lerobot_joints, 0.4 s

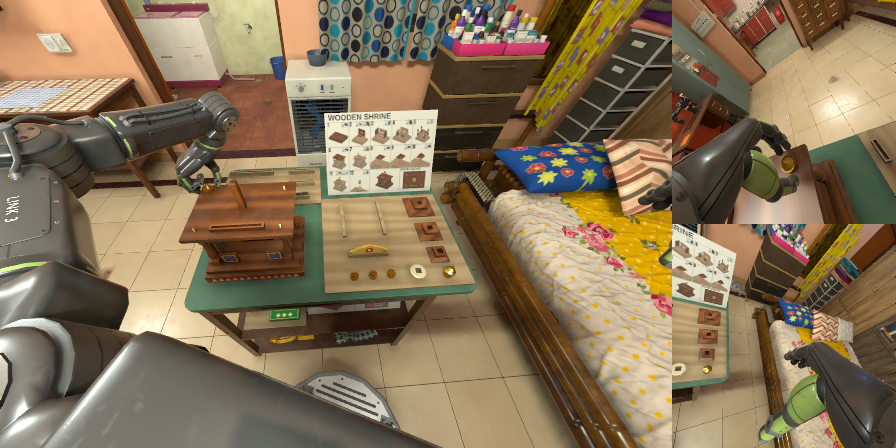R joints 102 73 -66 123 -102 101 -119, 409 -320 1182, 0 0 -100, 96 -26 0, 96, tips 15 -12 123, 21 106 124, 4 106 125, -13 107 122, -28 104 102. L joints 98 60 -107 77 72 -109 139, 456 519 986, 1 1 -100, 58 -82 0, 37, tips 15 -21 124, 24 -73 125, 6 -73 125, -10 -40 66, -22 -39 60. Torso joints 452. Base. Head 18 50. Camera 96 24 1416, 61 20 -77, 31 -95 0
{"right_j1.pos": 101.7, "right_j2.pos": 72.5, "right_j3.pos": -66.1, "right_j4.pos": 123.5, "right_j5.pos": -101.5, "right_j6.pos": 101.4, "right_j7.pos": -119.1, "right_grip.pos": 100, "right_thumb_x.pos": 14.9, "right_thumb_y.pos": -12.0, "right_thumb_z.pos": 123.1, "right_index_x.pos": 21.1, "right_index_y.pos": 105.7, "right_index_z.pos": 124.2, "right_middle_x.pos": 3.9, "right_middle_y.pos": 106.3, "right_middle_z.pos": 125.3, "right_ring_x.pos": -12.5, "right_ring_y.pos": 106.7, "right_ring_z.pos": 121.6, "right_little_x.pos": -28.2, "right_little_y.pos": 104.4, "right_little_z.pos": 102.2, "left_j1.pos": 97.9, "left_j2.pos": 59.7, "left_j3.pos": -107.4, "left_j4.pos": 76.7, "left_j5.pos": 72.3, "left_j6.pos": -108.7, "left_j7.pos": 139.2, "left_grip.pos": 39, "left_thumb_x.pos": 15.0, "left_thumb_y.pos": -20.5, "left_thumb_z.pos": 124.1, "left_index_x.pos": 24.1, "left_index_y.pos": -73.0, "left_index_z.pos": 125.0, "left_middle_x.pos": 6.4, "left_middle_y.pos": -72.6, "left_middle_z.pos": 125.1, "left_ring_x.pos": -10.3, "left_ring_y.pos": -40.1, "left_ring_z.pos": 65.7, "left_little_x.pos": -21.7, "left_little_y.pos": -38.7, "left_little_z.pos": 59.6, "t1.pos": 451.6, "forward.pos": 0.0, "left.pos": 0.0, "turn_left.pos": 0.0, "pan.pos": 18.0, "tilt.pos": 50.1}

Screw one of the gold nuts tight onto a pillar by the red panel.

{"right_j1.pos": 101.6, "right_j2.pos": 72.7, "right_j3.pos": -66.1, "right_j4.pos": 123.8, "right_j5.pos": -101.5, "right_j6.pos": 101.2, "right_j7.pos": -119.0, "right_grip.pos": 100, "right_thumb_x.pos": 14.9, "right_thumb_y.pos": -12.0, "right_thumb_z.pos": 123.1, "right_index_x.pos": 21.1, "right_index_y.pos": 105.6, "right_index_z.pos": 124.3, "right_middle_x.pos": 3.9, "right_middle_y.pos": 106.3, "right_middle_z.pos": 125.3, "right_ring_x.pos": -12.6, "right_ring_y.pos": 106.7, "right_ring_z.pos": 121.6, "right_little_x.pos": -28.2, "right_little_y.pos": 104.3, "right_little_z.pos": 102.2, "left_j1.pos": 95.2, "left_j2.pos": 50.3, "left_j3.pos": -109.0, "left_j4.pos": 52.1, "left_j5.pos": 90.0, "left_j6.pos": -115.2, "left_j7.pos": 160.8, "left_grip.pos": 39, "left_thumb_x.pos": 14.9, "left_thumb_y.pos": -20.7, "left_thumb_z.pos": 124.1, "left_index_x.pos": 24.1, "left_index_y.pos": -73.1, "left_index_z.pos": 124.9, "left_middle_x.pos": 6.4, "left_middle_y.pos": -72.3, "left_middle_z.pos": 125.0, "left_ring_x.pos": -10.3, "left_ring_y.pos": -40.1, "left_ring_z.pos": 65.6, "left_little_x.pos": -21.4, "left_little_y.pos": -38.7, "left_little_z.pos": 59.7, "t1.pos": 453.5, "forward.pos": 0.1, "left.pos": -0.2, "turn_left.pos": 0.0, "pan.pos": 18.0, "tilt.pos": 50.0}
